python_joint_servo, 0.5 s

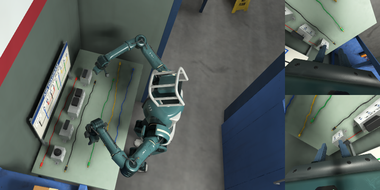R joints 118 36 -116 91 -82 84 -98, 530 -226 238, 16 -19 -97, 53 84 -8, 40. L joints 138 58 -123 108 100 -89 77, 453 322 298, 21 16 -97, -55 83 2, 40. Torso joints 463. Base. Camera 268 835 1910, -5 -49 -87, -97 -18 15
right.servo_j([2.063, 0.627, -2.021, 1.584, -1.423, 1.471, -1.719])
right.gripper.move(0.040)
left.servo_j([2.401, 1.004, -2.151, 1.883, 1.747, -1.552, 1.338])
left.gripper.move(0.040)
torso.move(0.463)
base.move(0.000, 0.000, 0.000)

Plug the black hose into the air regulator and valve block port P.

right.servo_j([2.001, 0.567, -2.127, 1.613, -1.582, 1.413, -1.284])
left.servo_j([2.135, 1.062, -2.159, 1.790, 1.393, -1.401, 1.626])
